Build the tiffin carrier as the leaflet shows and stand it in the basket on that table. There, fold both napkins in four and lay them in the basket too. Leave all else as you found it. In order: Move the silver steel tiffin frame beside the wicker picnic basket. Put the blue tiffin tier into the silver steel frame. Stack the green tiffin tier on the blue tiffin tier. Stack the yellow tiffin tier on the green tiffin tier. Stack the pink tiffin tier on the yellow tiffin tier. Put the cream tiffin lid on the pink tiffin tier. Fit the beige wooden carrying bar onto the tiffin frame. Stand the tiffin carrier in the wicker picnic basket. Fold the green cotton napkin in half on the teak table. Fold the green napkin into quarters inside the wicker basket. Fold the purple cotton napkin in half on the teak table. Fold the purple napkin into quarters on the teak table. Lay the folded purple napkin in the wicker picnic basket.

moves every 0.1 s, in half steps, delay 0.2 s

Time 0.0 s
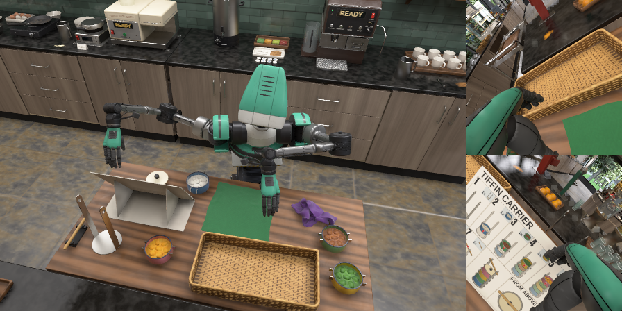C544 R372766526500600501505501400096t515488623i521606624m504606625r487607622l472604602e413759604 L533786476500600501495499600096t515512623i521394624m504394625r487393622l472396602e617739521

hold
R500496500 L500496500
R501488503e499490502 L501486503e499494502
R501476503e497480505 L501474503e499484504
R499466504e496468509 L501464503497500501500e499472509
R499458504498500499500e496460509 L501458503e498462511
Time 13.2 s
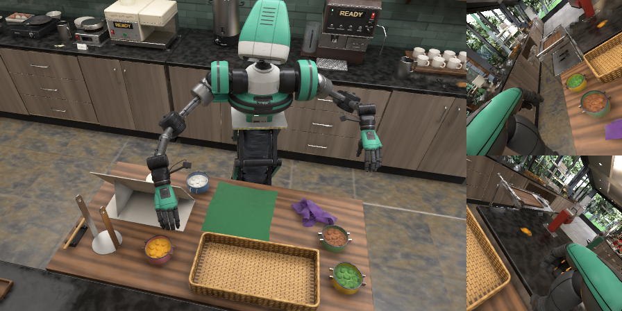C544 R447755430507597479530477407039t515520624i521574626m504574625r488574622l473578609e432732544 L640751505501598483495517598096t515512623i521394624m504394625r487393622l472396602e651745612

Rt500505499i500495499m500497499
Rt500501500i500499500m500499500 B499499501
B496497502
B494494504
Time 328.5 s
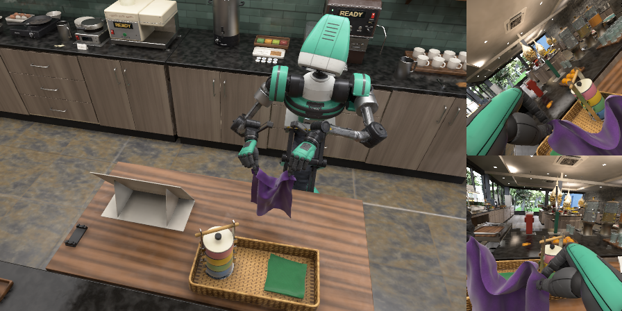C544 R528756497530575441449460424000t514541626i516554626m507545563r490543556l478542551e510784610 L560744477473589463551546573000t514459625i516446626m506455563r490457556l478458551e661743541

R526476455507482529500 L567518466501488498500
R526478455506482531500 L567514468503488499500
R527482453506480531500 L567512468504488498500
R527486450507480529500 L568510471502486497500
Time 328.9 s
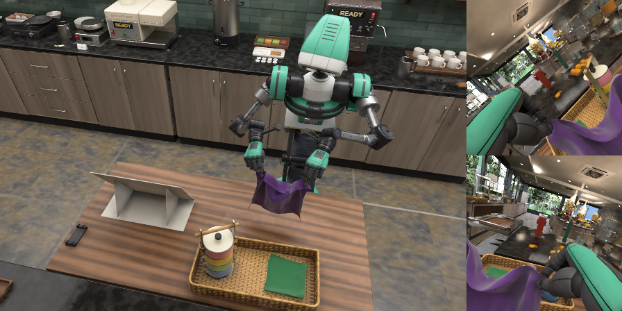C544 R532752487519584449470455416000t513541626i516554626m507545563r490543556l478542551e509775598 L574747470477589462545545578000t514459625i516446626m506455563r490457556l478458551e669746541

R528490449507480529500 L568508471501486498500
R529492447507480529500 L567504473501488498500
R524494454505482525500 L559504477501490498500
R520496463504486519500 L546500483501492498500
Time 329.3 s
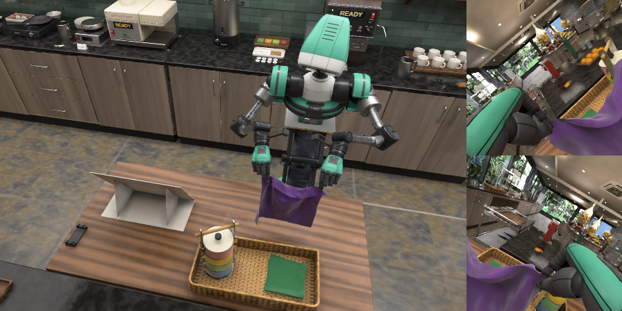C544 R537750477507589456492456410000t513542626i516554626m507545563r490543556l478542551e512766586 L589749464482590461538543582000t514459625i516446626m506455563r490457556l478458551e677747542

R512500479501492513500 L527500492501494498500
R506498492 L509498497
hold
hold
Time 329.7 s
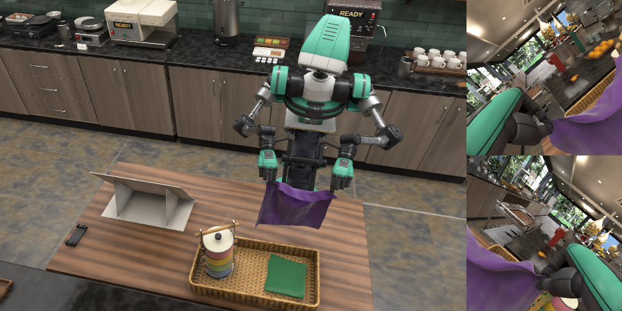C544 R540750471501591458503458409000t513542626i516554626m507545563r490543556l478542551e514762582 L595750461484591461535542584000t514459625i516446626m506455563r490457556l478458551e680747543

hold
hold
R499500502 L502500501
R494500501 L504500501
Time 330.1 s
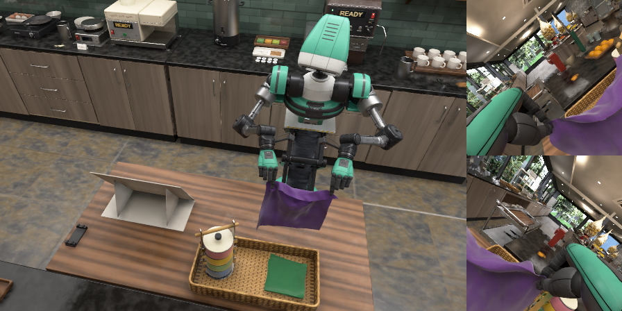C544 R540750471501590457502457410000t513542626i516554626m507545563r490543556l478542551e514762582 L595750461484591461535542584000t514459625i516446626m506455563r490457556l478458551e679747543

R489500502 L510500500
R489500502 L513498499
R489498502 L513498499
R491498503 L511498498
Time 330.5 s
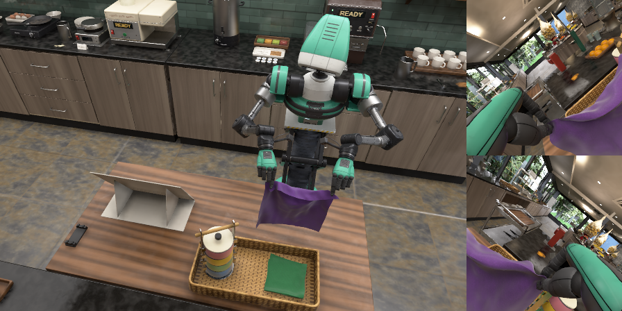C544 R538750472501590457502457410000t513542626i516554626m507545563r490543556l478542551e514762582 L597750461484591461535542584000t514459625i516446626m506455563r490457556l478458551e681747543

R488498504 L511498498
R489500502 L510498500
R489498502 L510500500
R489498502 L513500499
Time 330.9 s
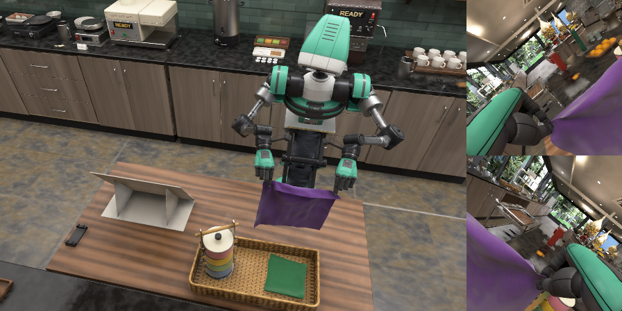C544 R536750472501590457502457410000t513542626i516554626m507545563r490543556l478542551e513762583 L599750460484591461535542584000t514459625i516446626m506455563r490457556l478458551e682747544

R488498504 L514500497
R488500504 L513498499
R488500504 L513498499
R503500499 L497500501
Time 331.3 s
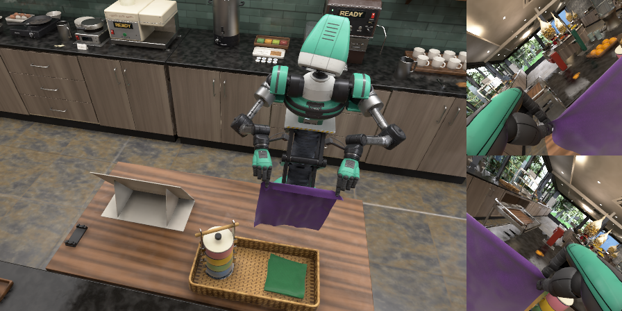C544 R534750473501590457502457410000t513542626i516554626m507545563r490543556l478542551e512762584 L601750460484591461535542584000t514459625i516446626m506455563r490457556l478458551e684747544

L496500499
hold
hold
R499498502
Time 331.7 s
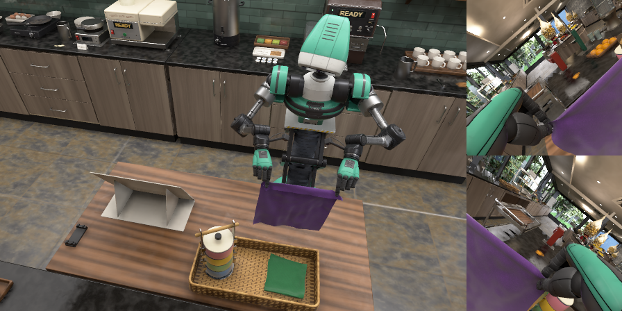C544 R534750472501591457502457410000t513542626i516554626m507545563r490543556l478542551e512762584 L601750460484591461535542584000t514459625i516446626m506455563r490457556l478458551e683747544

hold
hold
hold
hold
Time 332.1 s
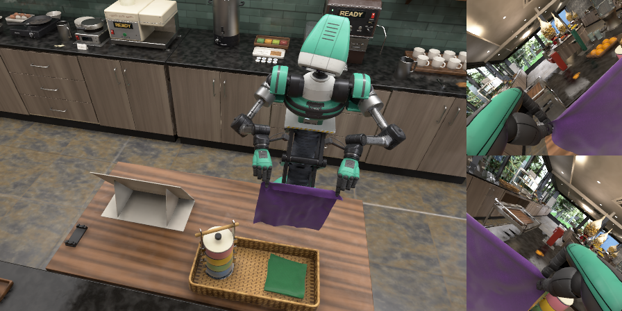C544 R534750472501590457502457410000t513542626i516554626m507545563r490543556l478542551e512762584 L601750460484591461535542584000t514459625i516446626m506455563r490457556l478458551e683747544

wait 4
R496510478 L497510476
R493522454 L491522453
R491538443502500501500 L487538441501500503500
R492550451 L489546449
R501554488503500499500 L496552485501502498500
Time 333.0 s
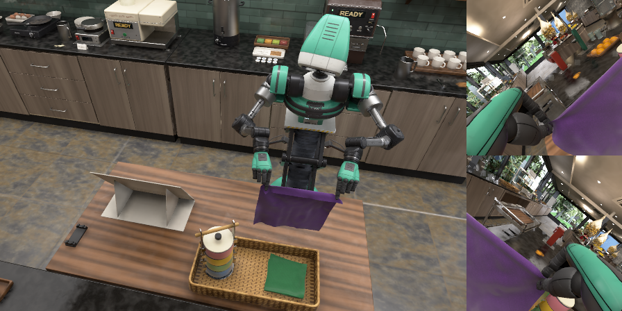C544 R533753467501591458502458409000t513542626i516554626m507545563r490543556l478542551e515761580 L599753454484591461535542584000t514459625i516446626m506455563r490457556l478458551e678748543

R505552528504502501500 L504552527504502498500
R511544556507500500500 L508548556507500497500
R512540564510500500500 L511542566509500497500
R513544567512500501500 L511544566511500495500e539518517
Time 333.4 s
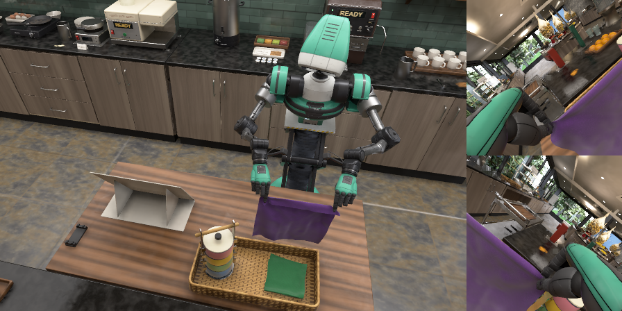C544 R533764466501592460502460408000t513542626i516554626m507545563r490543556l478542551e515766584 L599764453484592464535540585000t514459625i516446626m506455563r490457556l478458551e680753545

R514550565512500501500 L509550564511500495500e538518519
R512554564512500501500 L509556564511500495500e534522521
R512556564512500501500 L511558566509500497500e533524523
R513558567512500501500 L511558566509500497500
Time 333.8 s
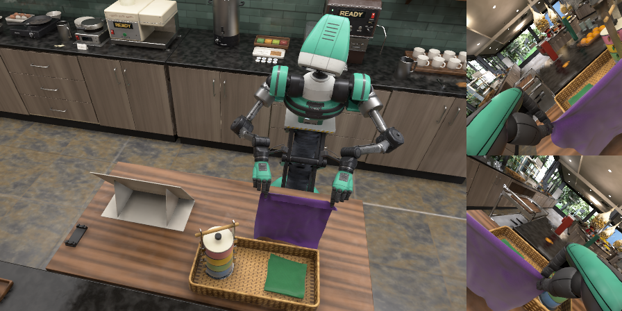C544 R536773480500594467502467406000t513542626i516554626m507545563r490543556l478542551e510772593 L601773467487594469536533587000t514458625i516446626m506455563r490457556l478458551e688757549

R513558567512498501500 L511560566511500495500
R512560561512498501500 L512560561512500496500
R509564557513500499500 L509564557512500496500
R510568553513500499500 L509568554513500495500
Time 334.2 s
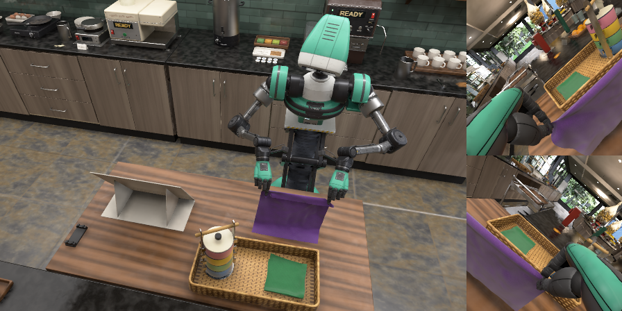C544 R538786494500597474503474403000t513542626i516554626m507545563r490543556l478542551e507777604 L604786481490596476537527589000t514458625i516446626m506455563r490457556l478458551e694762554

R508570552514500500500 L508572552513500495500
R509572550514500500500e491506538 L508572549513500495500
R509572550514500500500 L508572549513502495500
R509572550514500500500 L508572549513502495500e510514517
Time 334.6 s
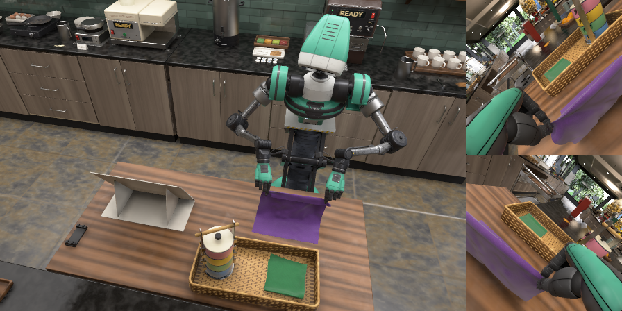C544 R541800505500599483502483401000t513542626i516554626m507545563r490543556l478542551e505780613 L606800493493598484537517591000t514458625i516446626m506455563r490457556l478458551e697767558

R509572550514500500500 L508574549513500495500e510516517
R508570549513500502500 L508572549512500493500e508518517
R509568547513500502500 L509570547511500495500e505518518
R508560542512500501500 L506558541511500495500
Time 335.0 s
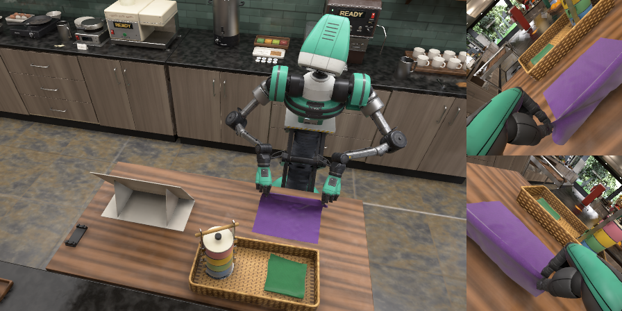C544 R543815516500600493502493400000t513542626i516555626m507545563r490543556l478542551e504782621 L608816503497600493539507592000t514458625i516446626m506455563r490457556l478458551e699771562

R506544531510500500500 L506544531509500497500
R503524517 L502526518
hold
hold
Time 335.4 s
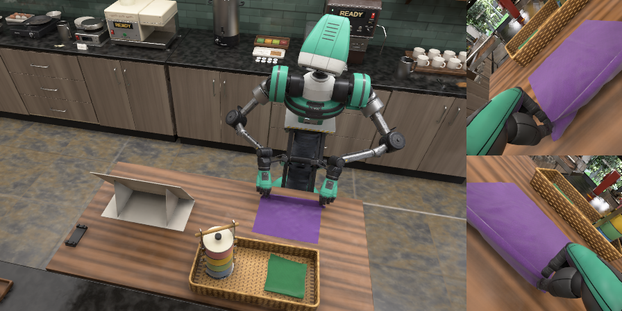C544 R544827524500600500502500400000t513542626i516555626m507545563r490543556l478542551e505783624 L610827511500600500539500592000t514458625i516446626m506455563r490457556l478458551e700773565

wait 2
Rt504521492i504478491m500500501r500499501l500499501 Lt503483493i504520492m500500501r500500501
Rt502503498i501495498m500499505r500498503l501498503 Lt502499498i501503498m500501505r500502503l500501501
Rt502482499i499518500m500498510r500499505l501498506 Lt501519500i499482500m500501510r500501505l500501504
Rt502478499i498525500m500500508r500498506l501498507 Lt501525500i499478499m500500507r500502506l501502505
Rt501474499i499524499r500499504 Lt500525500i499476499m500500503r500501504
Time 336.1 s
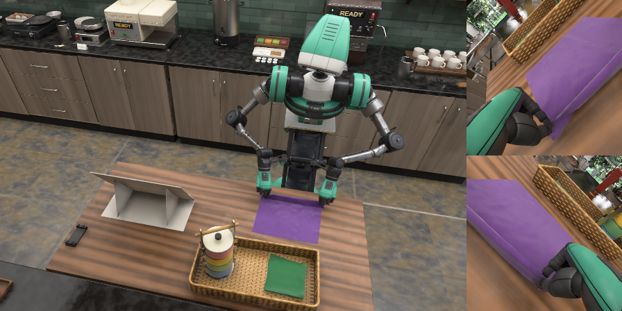C544 R544827524500600501502501400000t513541625i516555626m507544566r490542558l478541553e505783624 L609827511500600500539500592000t514459624i516446626m506456566r490458558l478459552e700773565

Rt500486499i500510498m500500502r500500502 Lt500513500i500489499m500500502r500500502l500501502
Ri500501499m500499502r500500502l500500501 Lt500504500m500500503r500500502l500500502
Rt500499500r500500502l500500501 Lm500500503r500500502
Rr500499503 Lt500499500r500500502
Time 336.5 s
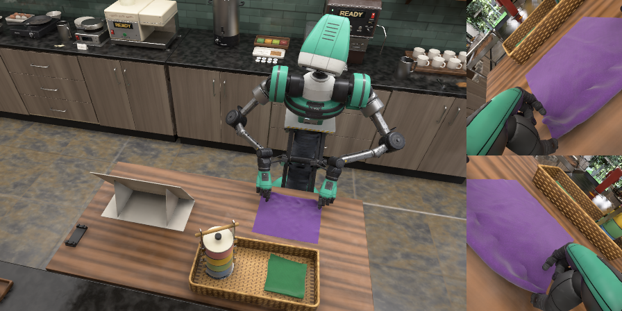C544 R544827524500600501502501400030t515516624i515578625m507544573r490541563l479539559e505783624 L609827511500600500539500592030t515485624i515422625m506456572r490459563l478461556e700773565

Lr500500502l500500502
hold
hold
R500476500t500503500i500497500 L500476500t500498500i500502500
R498452496t501507499i501493499m500500499r500500498l500500499 L499452497t500493499i500507500m500500499r500500499l501500499
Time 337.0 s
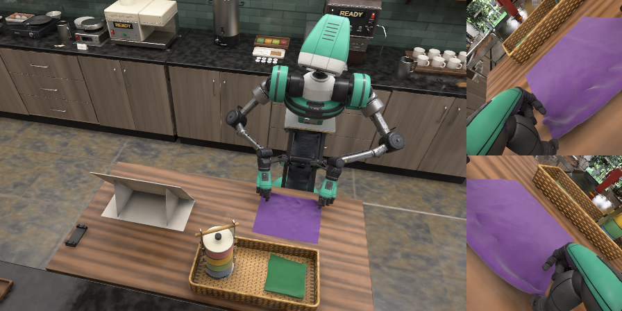C544 R544827524500600501502501400029t515516624i515577625m507543574r490540566l478539560e505783624 L609827511500600500539500592029t515484624i516422625m506456574r490459566l478460559e700773565

R492444476500502500500t500502500i500498500m499500500r500501500l501500500 L492444476500496500500t500498500i500501500m500501500r500501500l501500500
R485456451500506500500t500499500i500502500m500500501r500500501 L483456450500492500500t500501500m500500501
R475480423500512500500m500500501r500500501 L475476420500488500500m500500501
R469500404503514499500 L467498403503488499500e432494458
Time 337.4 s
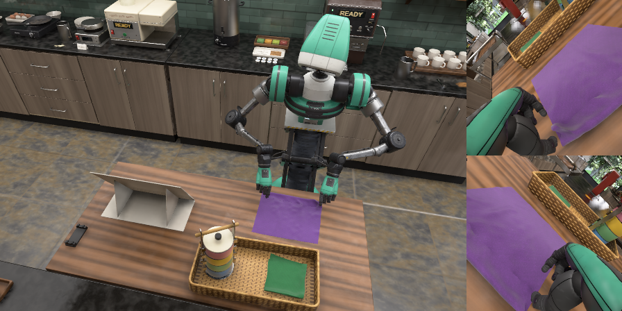C544 R542817519500600500500500400024t515519624i515574625m506543574r490540566l479539559e505782619 L608818506499600500536500593025t515481624i516425625m506457574r490460566l479461559e697771561

R467508395503514499500 L464506396501486498500e422492459
R467508395500514500500 L464506396500486500500e417490463
R468508401499514502500 L465506399499486502500e413488468
R470508409499514502500 L468506405499486502500e413482472
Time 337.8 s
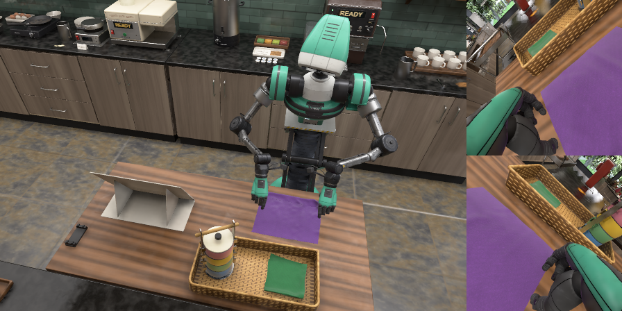C544 R536818498501600502490502401027t515518624i515576625m506543574r490540566l479539560e513782602 L601818486500600502527498596027t515483624i516424625m506456575r490460566l479460559e681770553

R477506427500512500500 L474504424498488499500
R484506448497508501500 L484504445498492499500
R492504473497504501500 L492502473497496501500
hold
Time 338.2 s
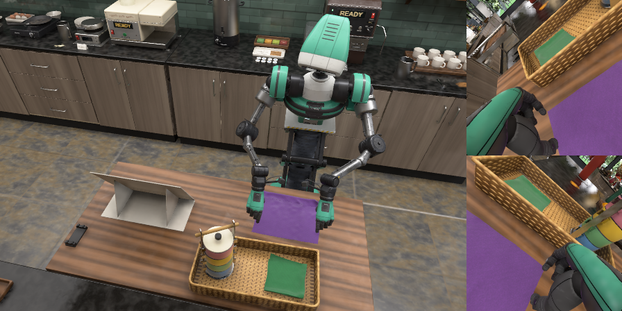C544 R530819482501600503482503402027t515518624i515576625m506543574r490540566l479539560e520777589 L595820470500600503520497598027t515483624i516424625m506456575r490460566l479460559e665766548

R500498500
R499498502499500502500
hold
hold
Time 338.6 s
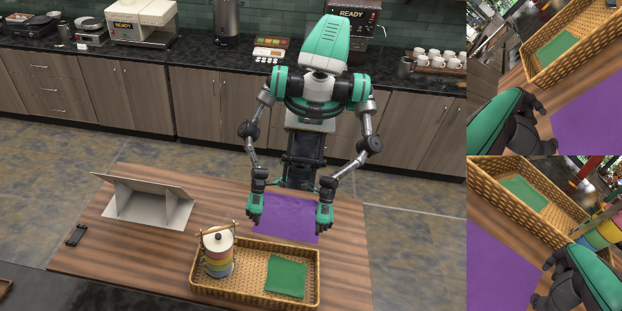C544 R530819481500600502482502402027t515518624i515576625m506543574r490540566l479539560e521777588 L595819469500600502519498598027t515483624i516424625m506456575r490460566l479460559e664766548

L499500497
R498500499 L499502497
hold
hold
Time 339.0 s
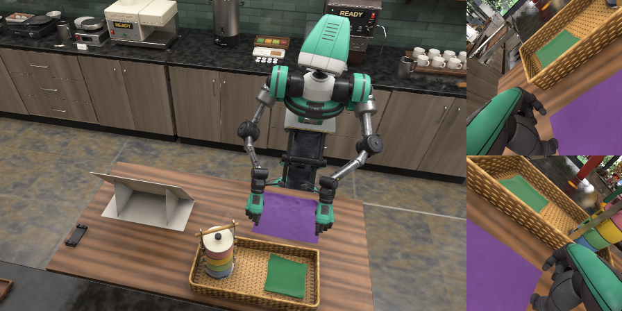C544 R530820481500600502482502402027t515518624i515576625m506543574r490540566l479539560e521777588 L595820468500600502519498598027t515483624i516424625m506456575r490460566l479460559e664766548

hold
R500512500 L498510499
R498534499 L496532499
R497552498 L494550498
R496554495 L493554495
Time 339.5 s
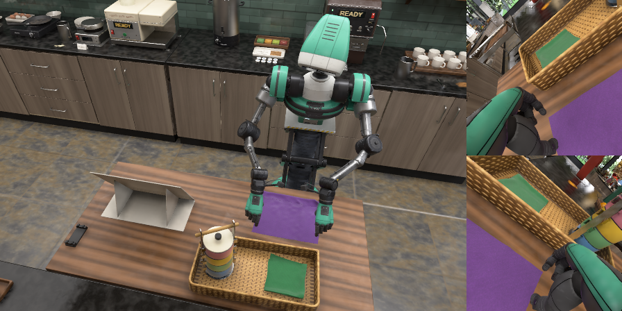C544 R529823481500600502482502402027t515518624i515576625m506543574r490540566l479539560e521777588 L594823468500600502519498598027t515483624i516424625m506456575r490460566l479460559e663766549

R497542498 L495542497
R497524501 L497526501
R499520504 L499514502
R499516504i500502501 L500512500
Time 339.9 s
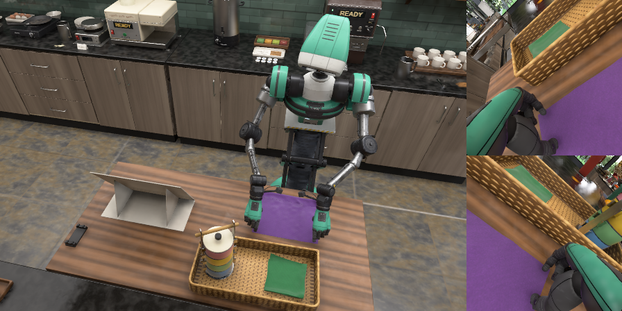C544 R529829480500600501482501402026t515518624i515575625m506543574r490540566l479539560e523778588 L593831468500600502519498598027t515483624i515424625m506456575r490460566l479460559e658768550

Ri500502501 L501514498i500501501
Ri500502501
Li500500501
hold
Ri500503501
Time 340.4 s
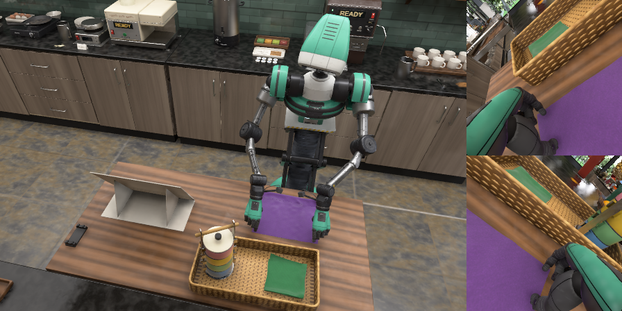C544 R529829480500600500482500402027t515518624i515575625m506543574r490540566l479539560e523779588 L593831468499600500519500598028t515483624i515424625m506456575r490460566l479460559e658769550

Li500499500
hold
R499516502t500505500i500495500 Lt500495500i500505500
Ri500494500
hold
Rt500504500i501494500 Lt500496500i500506500
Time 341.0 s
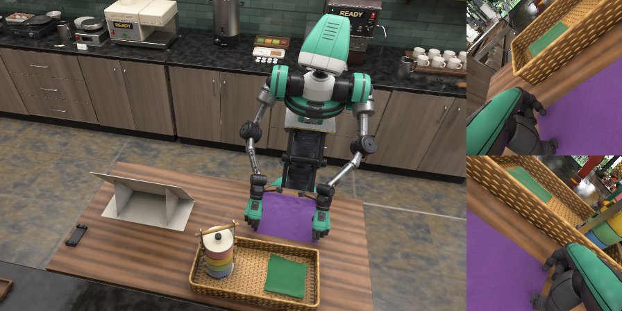C544 R529829480500600500482500402023t515521624i515574626m506543574r490540566l479539560e523779588 L593831467499600500519500598025t515481624i515425626m506457575r490460566l479460559e658769550

R499514504i501493499 L502512501t500496500i500506500
Rt500503500 Lt500496500
Rt499503500 Lt500496500i501507500
Rt499503500i500495500 L503514502t500496500i501508500
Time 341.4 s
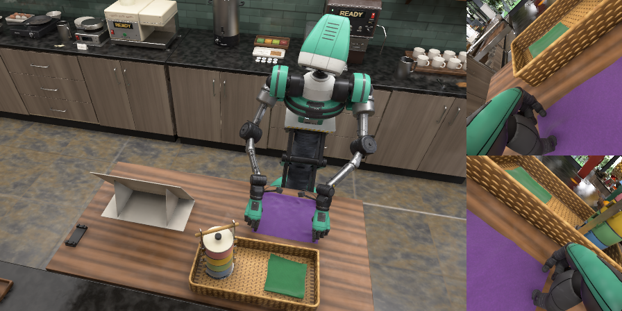C544 R529829479500600500482500402018t515524624i515572625m506543574r490540566l479539560e523778588 L593831467499600500519500598020t515477624i514427626m506457575r490460566l479460559e658768550

Rt500503500 Lt500496500
Rt500503500i500495500 Lt500496500i501509499
R498516506t500503500i500493499 Lt500496500i501510499
Rt500503500 Lt500496500
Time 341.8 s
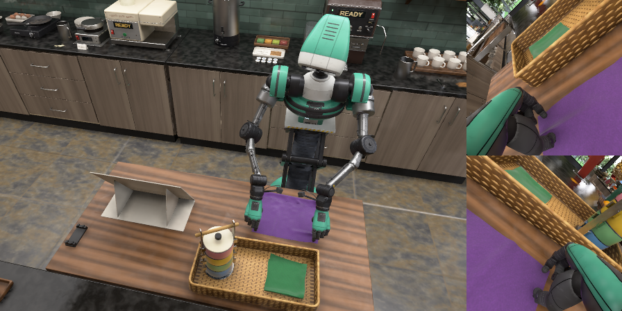C544 R529829480500600500482500402015t515528624i514572626m506543574r490540566l479539560e523778588 L593831467499600500519500598014t515473624i515431626m506457575r490460566l479460559e658768550

Rt500503500 Lt500496500i501508499
Rt500503500i501493500 Lt500496500i501507500
Rt500503500 Lt500496500i501507500
Rt500503500 L503512502t500495500i501506500
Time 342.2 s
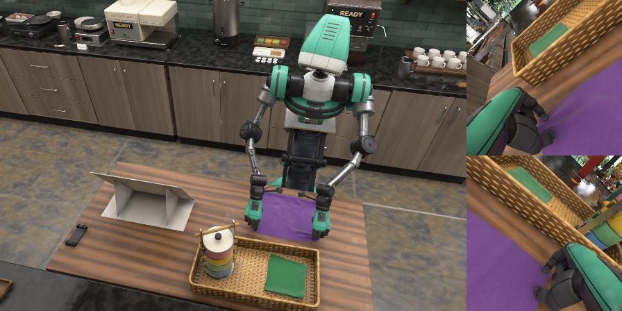C544 R529829480500600500482500402011t515531624i514571626m506543574r490540566l479539560e523779588 L593831467499600500519500598006t515468625i515438626m506457575r490460566l479460559e658768550

Rt500503500i501491499 Lt500495500i501508499
Rt500503500i501490499 L503514502t500495500i501508499
Rt500503500 Lt500495500i501507499
R498516506t500503500i501491499 Lt500495500i501507499
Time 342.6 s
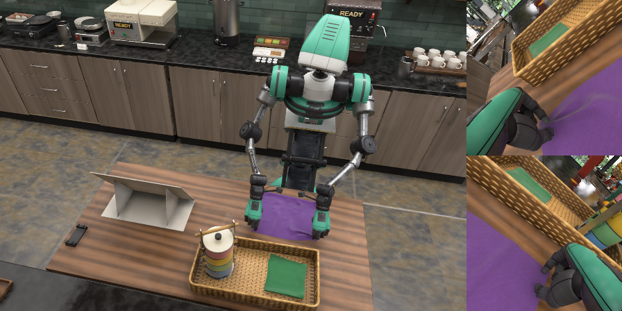C544 R529829479500600500482500402006t515535624i514569626m506543574r490540566l479539560e523779588 L593831467499600500519500598000t515463625i516444626m506457575r490460566l479460559e658768550

Rt500503500i501491499 Lt500494499i500502499
R499516504t500503500i501491499 Lt500494499i500503499
Rt500503500i501491499 Lt501489496i502511496m500500499
Rt499503500i501491499 Lt502483493i503519493m500500497r500500497l500500497
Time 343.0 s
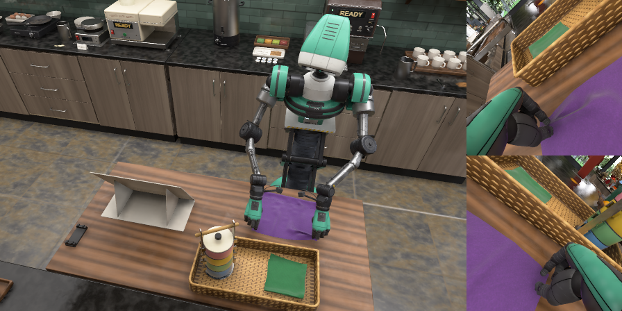C544 R529829480500600500482500402000t515538624i515564626m506543574r490540566l479539560e523778588 L593831467499600501519500598000t515461625i516444626m506456575r490460566l479460559e658768550

Rt499503500i501491499 Lt503478491i505525490
Rt500504500i501491499 Lm500500497r500500497
Rt500504500i501491499 Lm500500497r500500497l501500498
Rt500504500i501490498 Lm500500497r500500497l501499498
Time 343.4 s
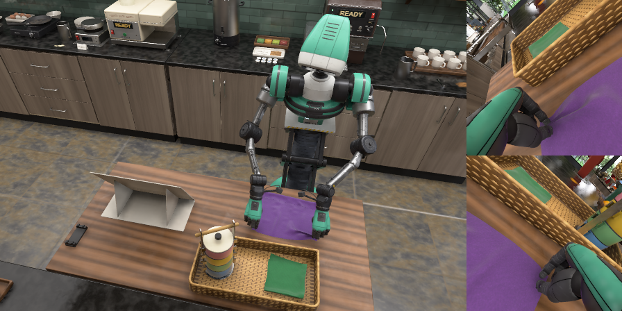C544 R529829479500600500482500402000t515542624i515559627m506543574r490540566l479539560e523778588 L593831467499600501519499598000t514461625i516447626m506456572r490460563l479460556e658768550

Rt500503500i502490497 Lm500500497r500500497l501499498
Rt501503499 Lm500500497r500500497l500500498
Rt501510496i502485495m500500498r500500498l500500498 Lm500500497l500500498
Rt502517492i504478491m500500497r500500497l500500497 Lm500500497r500499498l500500498
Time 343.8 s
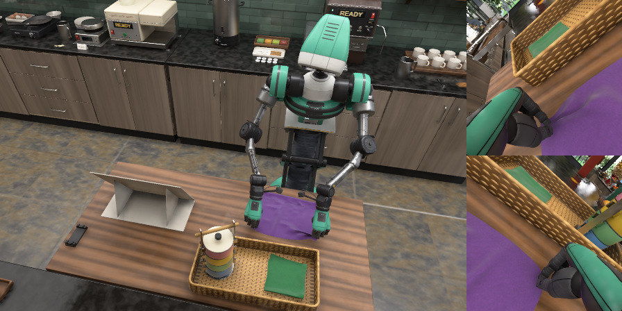C544 R529829480500600500482500402000t515544625i516554626m506543574r490540566l479539560e523778588 L593831467499600501519499598000t514461625i516447626m506456568r490460560l479460554e658768550

R502508504t502520491i504476490m500500497r500500497 L501506503m500500497
R506490502m500500497r500500497l501500497 L497488505r499499499l500499499
R510472500i504477490m500500497r500500497 L493470503m500499498r499499499
R511456498m500500497r500500497l501501498 L490456500l500499499
